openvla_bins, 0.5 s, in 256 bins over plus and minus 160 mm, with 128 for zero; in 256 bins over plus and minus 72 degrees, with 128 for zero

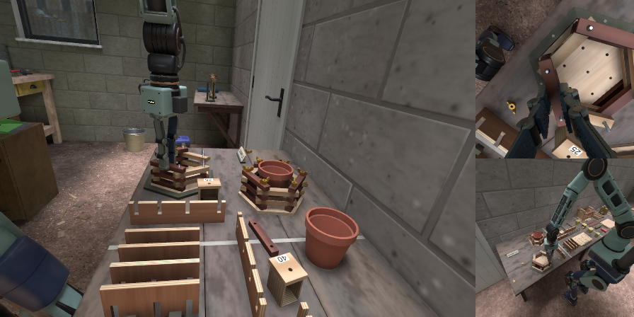R -180 3 601, -8 92 38, 37 -33 87, 16. Base. Camera 334, 8 -92 -38

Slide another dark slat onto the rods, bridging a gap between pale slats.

128 128 128 129 128 128 55 128 128 128
